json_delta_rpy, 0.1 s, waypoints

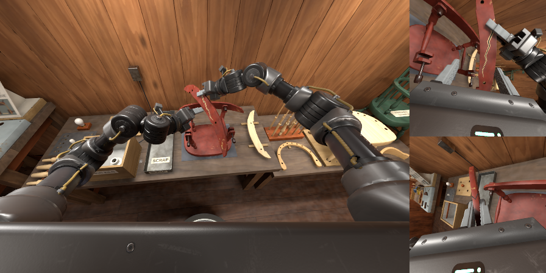R 700 20 399, 42 68 -60, 45 -73 -52, 12. L 548 47 401, 74 -50 -46, 1 -67 74, 80. Base. Camera 124 0 827, 59 0 -81, 0 -100 0

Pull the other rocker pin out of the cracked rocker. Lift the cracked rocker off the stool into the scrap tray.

{"right": {"position": {"x": 13.9, "y": -1.4, "z": 8.9}, "rotation": {"roll": 2.3, "pitch": 3.9, "yaw": -8.2}, "grip": 0.00}, "left": {"position": {"x": 4.9, "y": -6.3, "z": 17.2}, "rotation": {"roll": -1.7, "pitch": -0.6, "yaw": 0.1}}}
